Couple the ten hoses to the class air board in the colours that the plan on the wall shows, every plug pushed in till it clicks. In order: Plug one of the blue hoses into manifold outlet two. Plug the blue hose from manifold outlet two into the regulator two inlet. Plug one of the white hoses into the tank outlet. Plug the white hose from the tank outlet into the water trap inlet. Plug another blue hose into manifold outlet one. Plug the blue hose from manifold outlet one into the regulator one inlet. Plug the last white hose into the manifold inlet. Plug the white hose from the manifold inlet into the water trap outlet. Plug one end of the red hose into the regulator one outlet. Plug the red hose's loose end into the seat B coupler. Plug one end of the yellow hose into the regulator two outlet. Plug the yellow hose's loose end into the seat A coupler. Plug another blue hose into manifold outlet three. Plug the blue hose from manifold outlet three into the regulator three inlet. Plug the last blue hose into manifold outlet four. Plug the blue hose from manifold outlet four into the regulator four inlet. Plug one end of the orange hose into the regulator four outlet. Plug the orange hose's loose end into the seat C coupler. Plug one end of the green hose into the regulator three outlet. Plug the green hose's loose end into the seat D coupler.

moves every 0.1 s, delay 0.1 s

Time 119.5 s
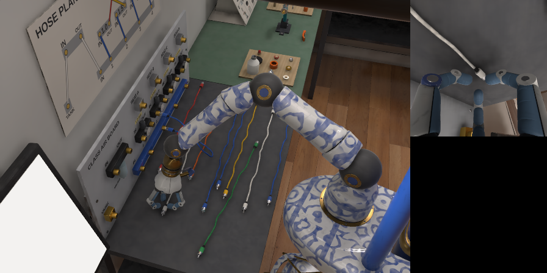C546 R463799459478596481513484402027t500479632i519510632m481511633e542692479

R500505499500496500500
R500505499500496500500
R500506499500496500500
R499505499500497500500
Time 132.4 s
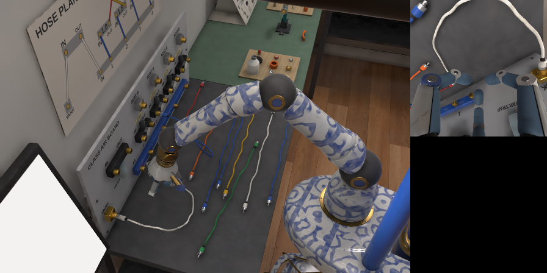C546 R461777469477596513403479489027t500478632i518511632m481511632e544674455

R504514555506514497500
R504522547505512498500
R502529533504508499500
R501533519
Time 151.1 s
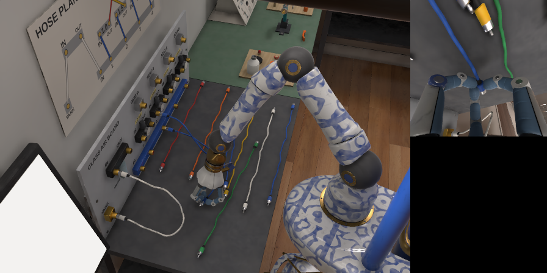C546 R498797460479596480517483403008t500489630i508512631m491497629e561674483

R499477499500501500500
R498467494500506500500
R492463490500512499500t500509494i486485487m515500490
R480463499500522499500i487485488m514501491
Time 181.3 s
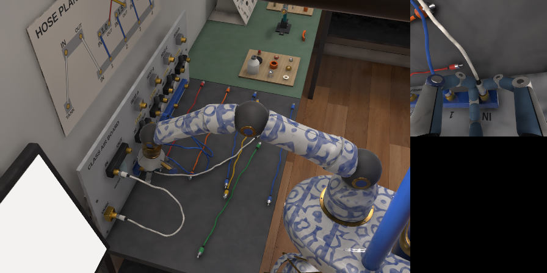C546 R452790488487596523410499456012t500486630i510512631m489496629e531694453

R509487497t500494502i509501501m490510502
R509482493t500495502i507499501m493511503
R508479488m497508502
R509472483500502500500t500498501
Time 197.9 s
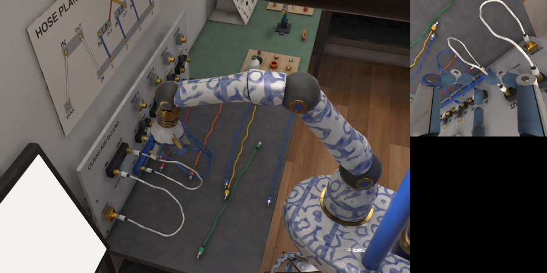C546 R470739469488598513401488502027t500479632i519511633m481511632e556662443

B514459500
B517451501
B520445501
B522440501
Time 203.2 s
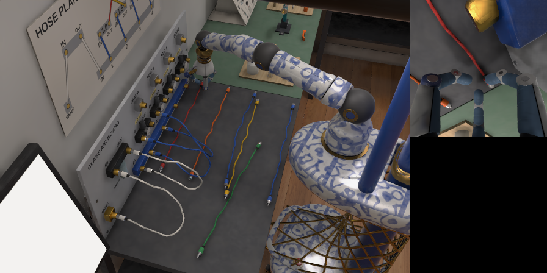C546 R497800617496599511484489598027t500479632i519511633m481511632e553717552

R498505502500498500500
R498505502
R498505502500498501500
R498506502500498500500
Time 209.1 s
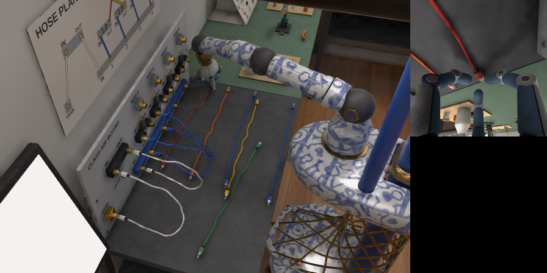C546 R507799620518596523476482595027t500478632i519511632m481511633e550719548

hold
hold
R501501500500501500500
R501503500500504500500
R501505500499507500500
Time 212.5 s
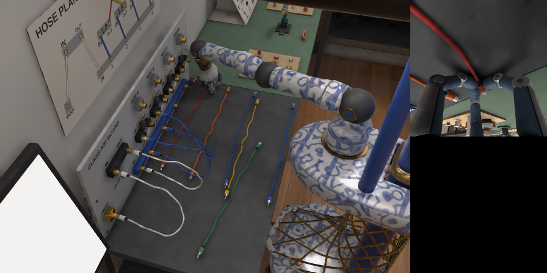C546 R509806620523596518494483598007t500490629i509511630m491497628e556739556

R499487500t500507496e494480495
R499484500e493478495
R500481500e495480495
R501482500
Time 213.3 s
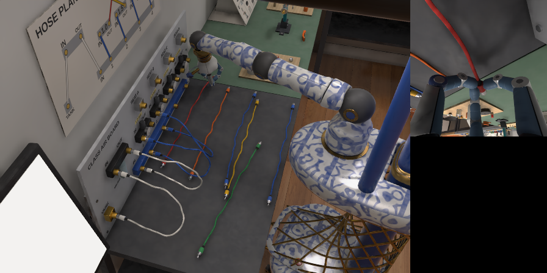C546 R508796620523596518494483598007t500490629i509511631m491497629e553727553

R505490498e496475494
R511479497
R516467494t500508495i487486488m514500491
R520460493t500509494i485485486m516499489
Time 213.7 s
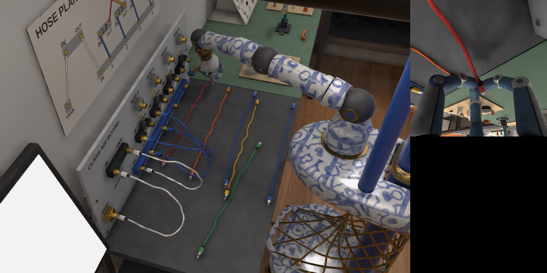C546 R511791619522596518494483598007t500490629i509511631m491497629e552712549

R524452493500498499500t500511492i483484484m517498487
R526446493500495499500i482483483m518498486
R527442493499490499500
R527441493498485499500
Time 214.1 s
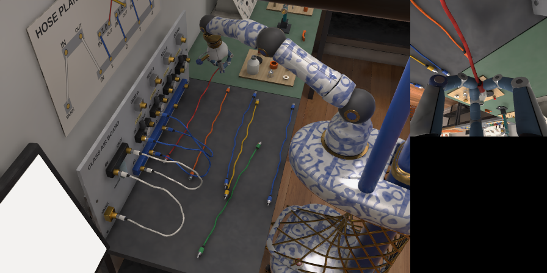C546 R521771616521596520489482598007t500490629i508512630m491497629e557688540

R527440494498483498500
R527440494498482498500
R527441494498481498500
R527441494498481498500
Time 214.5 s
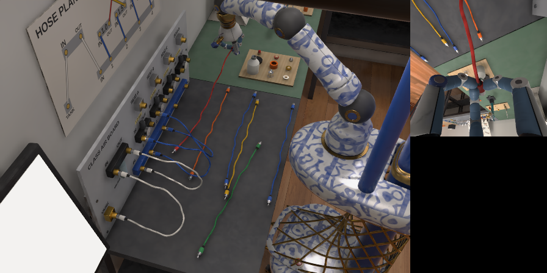C546 R531749614518596522467484593007t500490629i507512631m491497629e566673535

R527441494499482498500
R527440494499482498500
R527440493498482498500
R524440490498481498500
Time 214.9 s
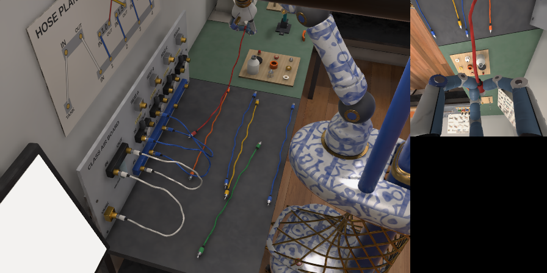C546 R543722610512596525440486579007t500490629i507512631m491497629e584657527

R516444480499481498500
R506451468499481498500
R490471457499482498500i485482483
R475492451499482498500
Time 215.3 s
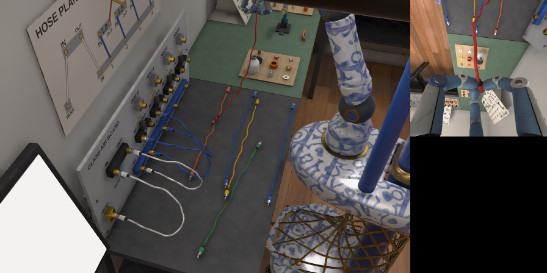C546 R548702602507596527423488563007t500490629i507512631m491497628e593651521

R466508450499482497500
R462516451499481498500
R461521453499481498500t500510493i486482485m517500488
R462522454499481499500t500511492i486482484m518499487
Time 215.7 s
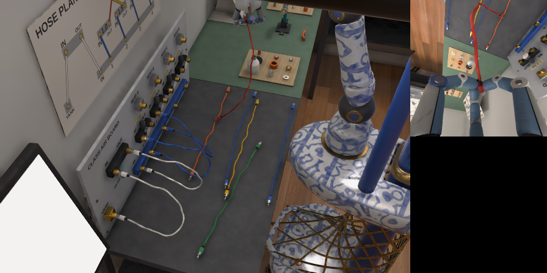C546 R535704582503596528409491540007t500490629i507512631m491497628e596649513

R462522454499482499500i485481483m519499486
R462521454499482499500
R462522454499481499500
R462522455500481499500
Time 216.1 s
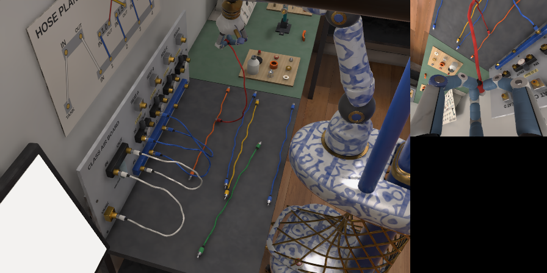C546 R519713563498596527401494514007t500490629i507512631m491497629e593649510

R462522455500481499500
R462522454500481499500
R462523454500481499500
R462524455500482499500
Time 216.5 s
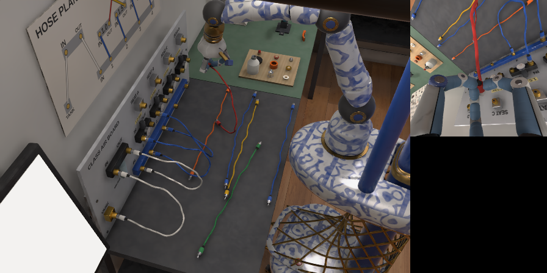C546 R500724541492596526401496483007t500490629i507512631m491497629e582653506

R464528457500483499500
R465533459500485500500e472517488
R468539463500490501500
R471544468500495501500
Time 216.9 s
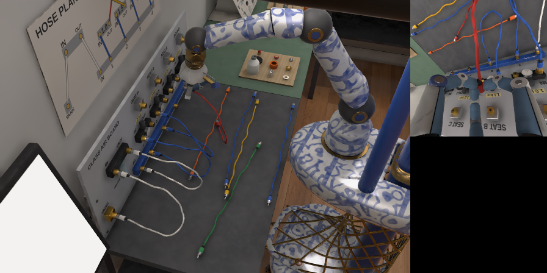C546 R484736524488596525408498461007t500490629i507512631m491497629e570661502

R475546475
R478545481
R478538487
R478530492
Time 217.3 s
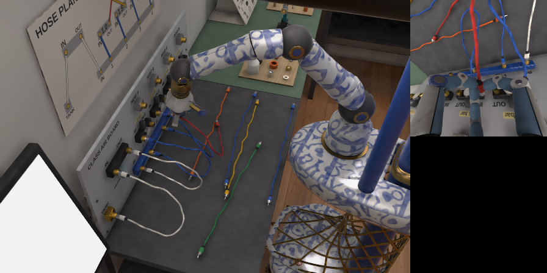C546 R474755514488596524409499459007t500490629i507512631m491497629e558671498

R479521499
R481512503i486480483
R488504504
Rt500510493i487481485m517500489
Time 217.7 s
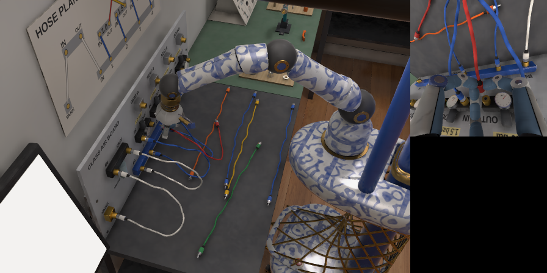C546 R465763513487596524409498459007t500490629i507512631m491497629e551680498

Rt500507495i491483489m513503492
hold
R500500500
hold
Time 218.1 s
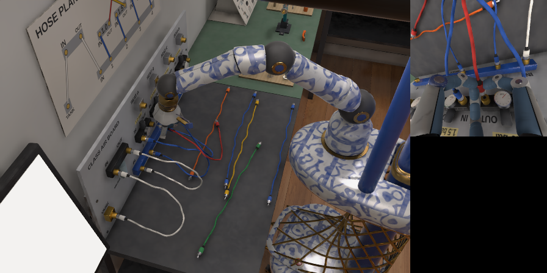C546 R465763513487596524409498459007t500490630i508511631m491497629e551680499

R499500501499498499500
R496500503498495496500
R495500504498495496500
R495500503
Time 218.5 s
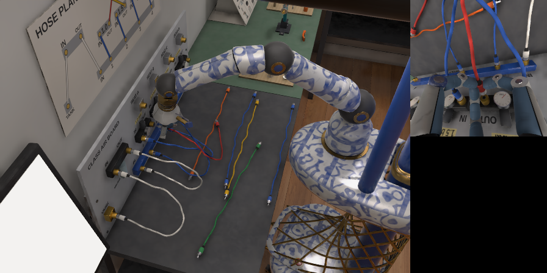C546 R464763514489597522411500455007t500489630i509511631m491497629e549682500

R495499502
R495499502
R494500503
R493500503
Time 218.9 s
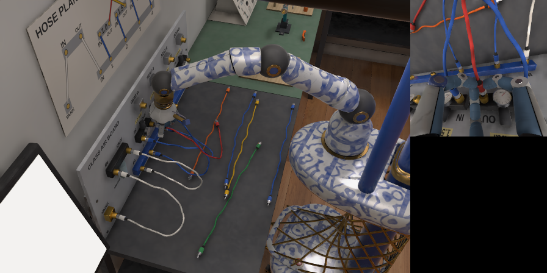C546 R462763515490597521411501454007t500489630i509511631m491496629e548685501

R491500502t500509494i488483487m514503492
R490501502t500511493i486483485m516502490
R490500503t500513491i484483483m518502488
R489500503i481486482m518500486
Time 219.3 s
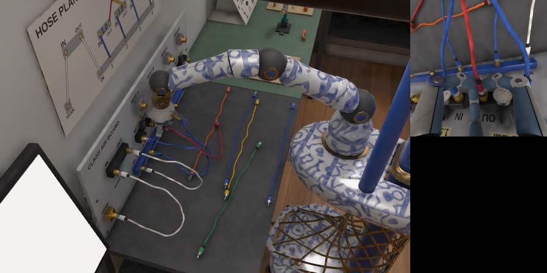C546 R460763515490597521411501455008t500488630i510509631m491495629e546688501

R491501502
Ri482486483
R495500501
R498500500
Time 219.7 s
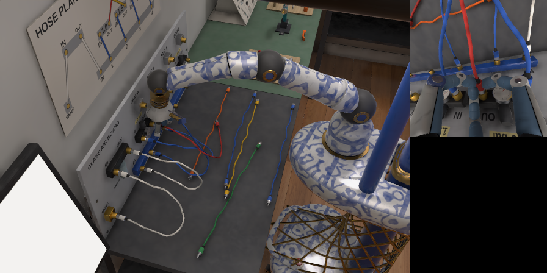C546 R459763516490597521411501454008t500487630i509509631m491495629e546689502

R501500499
R503500499
R502500499
hold
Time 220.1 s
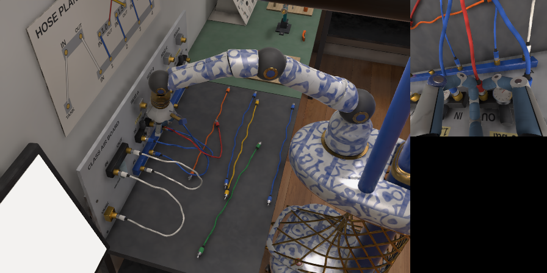C546 R460763516489597521411500454007t500489630i508511631m491496629e547686501

Rt500509495i487485488m515501490
Rt500507496i489486490m513502492
Ri489486489
Rt500504498i494493495m507500496
Rt500500499i499500500m501500500
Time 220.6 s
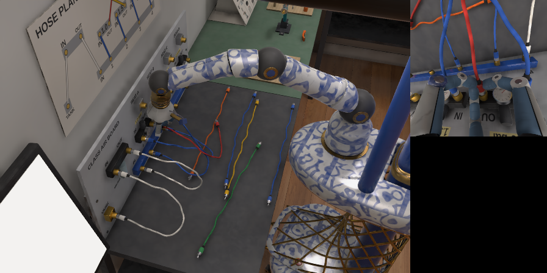C546 R460763515489597521411500454007t500489630i508511631m491496629e547687501

Rt500499500i501500500m499500500
R501500499t500498500i501500500m499501500
R503499499t500498499i502500499m499502499
R505498499t500498499i502500499m499502499
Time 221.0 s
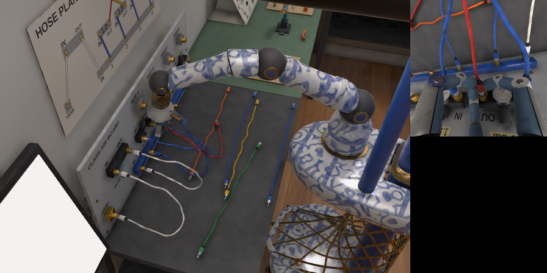C546 R460763515489597521411500454011t500487630i509512632m488496630e547686501

R508495498t500493501i508501500m491509501
R509490497t500494502i509500501m490512503
R513487496t500495502i507499501m494511503
R520488495i503499501m499507502
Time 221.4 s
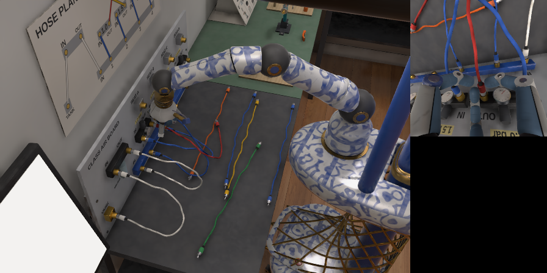C546 R464760514489597521411500454024t500481631i517512632m481505631e551680501

R530489494500504500500t500498501
R539489496500510500500t500499501
R547494505499519501500i500499500
R553504519499528503500m500501500
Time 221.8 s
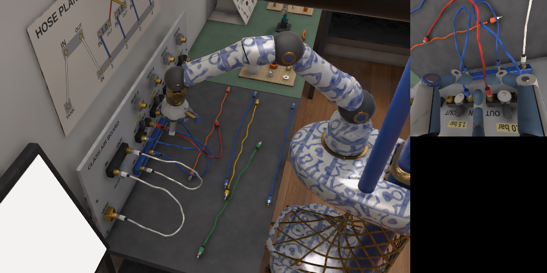C546 R475756512490597522408499460027t500479632i518512632m481510632e559671499

R552514532499534504500
R545522541499537504500
R539527547500537503500
R537529548501537503500
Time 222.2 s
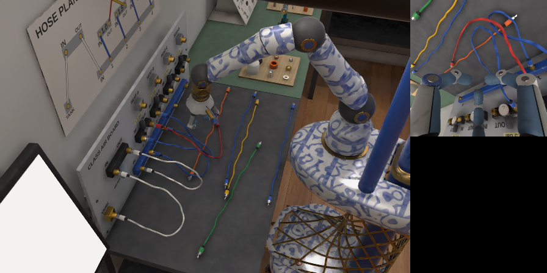C546 R498763526495597524401492511027t500479633i518511632m481511632e570661501

R537530548502537504500
R535531548502536504500
R528534546503534503500
R519540540503531503500
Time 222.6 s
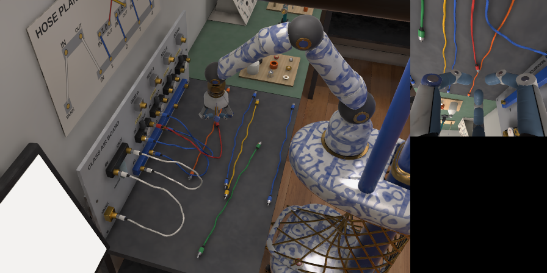C546 R513776546504596527421486559027t500479633i518511632m481511632e566664504

R507542531503523502500
R497540521502512501500
R490534513
R488527507
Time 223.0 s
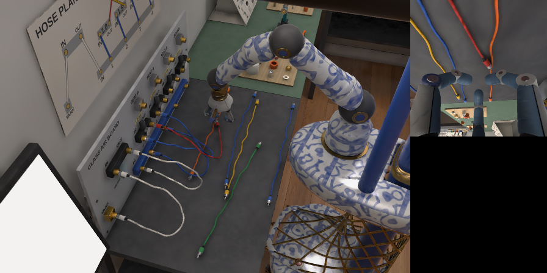C546 R516791557509596528440483578027t500479633i518511632m481511632e557673507

R490518503
hold
hold
hold
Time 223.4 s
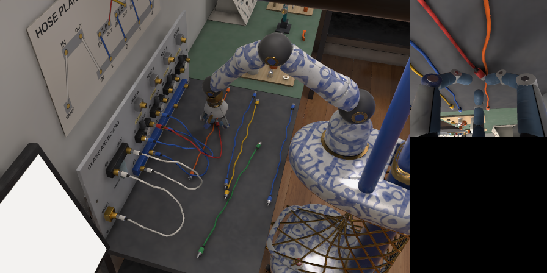C546 R512799559509596528440483578027t500479633i518511632m481511632e551680509

hold
R500501500
R501503500
R501505500
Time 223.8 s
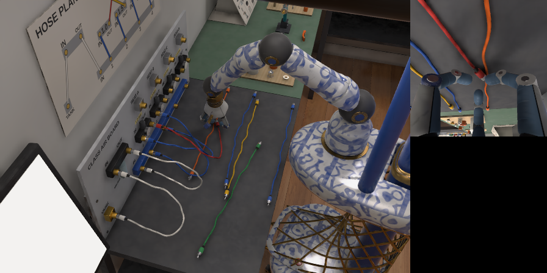C546 R512800559509596528440483578027t500479633i518511632m481511632e551680509

R502506500
R502506500
R502505501
R501505501
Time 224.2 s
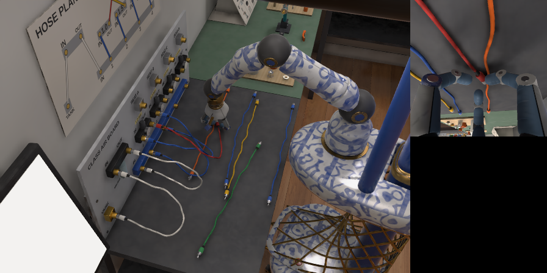C546 R513802559509596528440483578027t500479633i518511632m481511632e551681510

R501504500
R503502500
R505501501
R505500501
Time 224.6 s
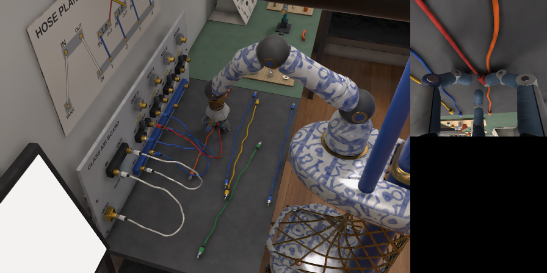C546 R514804559509596528440483578027t500479633i518511632m481511632e550682510

R505500501
R506500501
R506500501
R503502501
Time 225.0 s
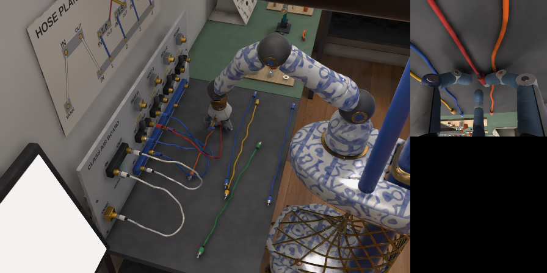C546 R516804560509596528440483578027t500479633i518511632m481511632e551681510

R501504500
R500505500
R500505500
R500504500
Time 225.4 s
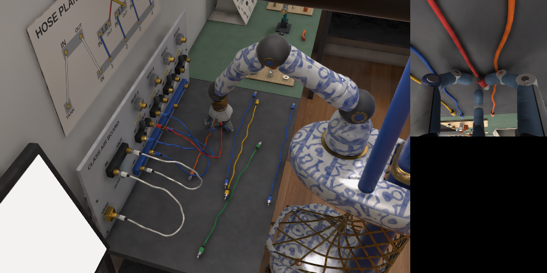C546 R517805560509596528440483578027t500479632i518511632m481511632e550682510

R500499500
Rt500499501
Ri501500501
hold
hold
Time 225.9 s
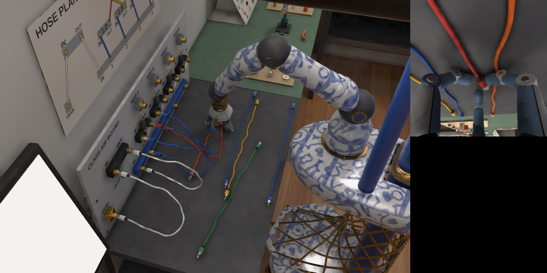C546 R517805560509596528440483578027t500479633i518511633m481511632e550682510

hold
R500500500499503500500
R500500500499506501500
R500499501500507501500
R500499501500507500500
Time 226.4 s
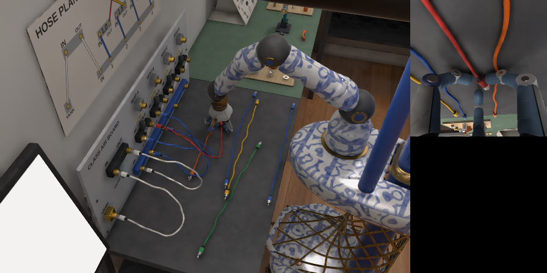C546 R517805560510596527446483582027t500479633i519511633m481511632e550682511

hold
hold
hold
R500501500t500505500i495497499m504498500
R500502500
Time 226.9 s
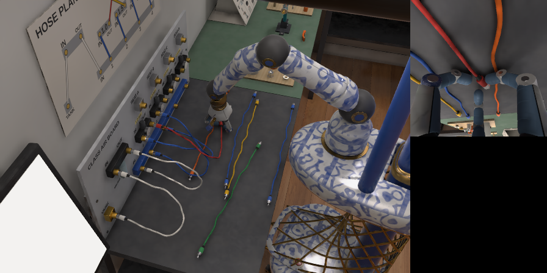C546 R517805560511596526448483584027t500479633i519511633m481511632e550683511

R500502500i495497500m504498500
R500502500t500504500i496498500m504498500
Ri496498500m504498500
R501502500t500499500i499500500m501500500
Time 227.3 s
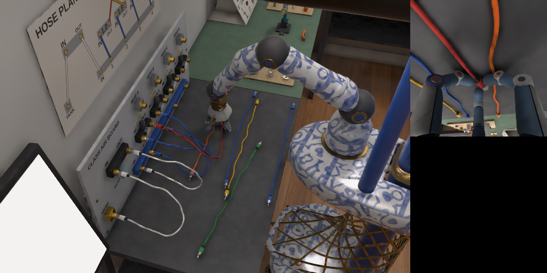C546 R516805560511596526448483584017t500484633i515509633m485508633e550683511

Rt500505496i490494494m509495494
Rt500512492i482489486m517491487
Rt500517489i477486480m522488481
Rt500514490
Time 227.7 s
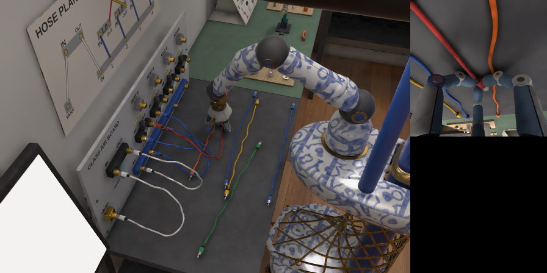C546 R516806560511596526448483584010t500488631i513509632m488502630e550683511

R501497501t500513491i479484482m519496486
R500493501t500510494i485485487m515500491
R500488500t500508495i488485489m513501493
R500485500i488485489
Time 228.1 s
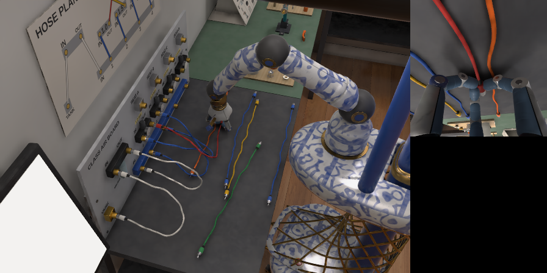C546 R517804560511596526448483584007t500490630i508513631m490497629e551681511

R500482500
R500481500
R500487500
hold
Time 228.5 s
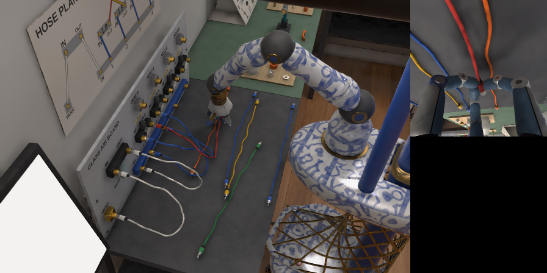C546 R517797560511596526448483584007t500490630i508513631m490497629e554677510

hold
hold
R500490500
R499478499
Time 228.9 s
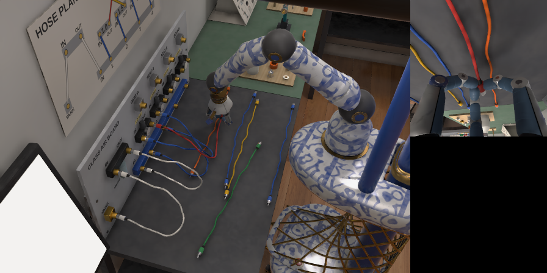C546 R517795560511596526448483584007t500490630i508513631m490497629e554676510

R498467497500497500500
R495460494500493500500
R492452490499484500500t500509494i487484487m514500491
R488448486498476501500t500511493i485483485m516499489
